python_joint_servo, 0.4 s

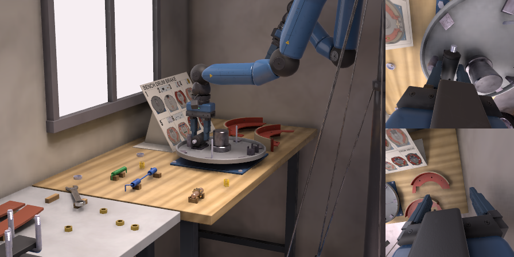R joints 31 -2 130 13 -106 -25, 428 -370 1092, 42 0 -91, 0 -100 0, 94. L joints -5 13 72 0 -85 -85, 512 180 861, 1 0 -100, -100 0 -1, 38. Torso joints 830. Base. Camera -416 2200 1412, 42 -88 -23, -90 -43 0
right.servo_j([0.548, -0.037, 2.266, 0.230, -1.849, -0.438])
right.gripper.move(0.094)
left.servo_j([-0.086, 0.228, 1.256, -0.005, -1.477, -1.489])
left.gripper.move(0.038)
torso.move(0.830)
base.move(0.000, 0.000, 0.000)

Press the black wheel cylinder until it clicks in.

right.servo_j([0.546, -0.035, 2.264, 0.229, -1.848, -0.437])
left.servo_j([-0.082, 0.240, 1.323, -0.001, -1.543, -1.493])
